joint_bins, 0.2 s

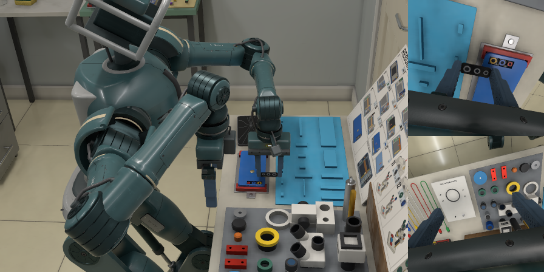R joints 150 75 -109 126 -53 112 -124, 270 -306 327, 0 0 -100, -1 100 0, 110. L joints 75 31 -87 115 -104 91 -6, 371 76 49, 1 0 -100, -100 0 -1, 46. Torso joints 334. Base. Camera 397 -1193 1061, -13 81 -57, 99 11 -6

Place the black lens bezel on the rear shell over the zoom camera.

128 128 128 128 128 128 128 255 124 124 125 141 123 130 145 103 128 128 128 128
